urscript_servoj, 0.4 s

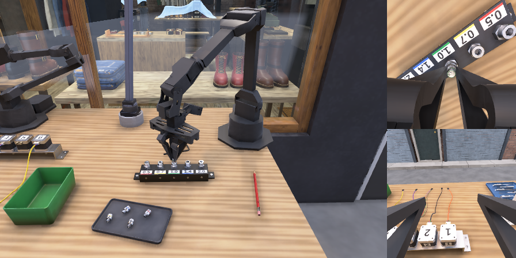R joints -72 -69 164 75 77 86, 268 -488 210, 96 10 -28, 12 -99 4, 66. L joints 42 5 115 -1 60 -169, 320 242 66, 1 1 -100, -51 -86 -1, 11. Camera 889 355 476, -87 -9 -48, -10 99 1
servoj([-1.2493, -1.2031, 2.8582, 1.3047, 1.3401, 1.5074]) # right
rq_move(0) # right
servoj([0.7260, 0.0908, 2.0098, -0.0100, 1.0393, -2.9522]) # left
rq_move(213) # left

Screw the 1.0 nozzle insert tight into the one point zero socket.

servoj([0.7247, 0.0906, 2.0132, -0.0060, 1.0369, -2.9643]) # left
rq_move(155) # left
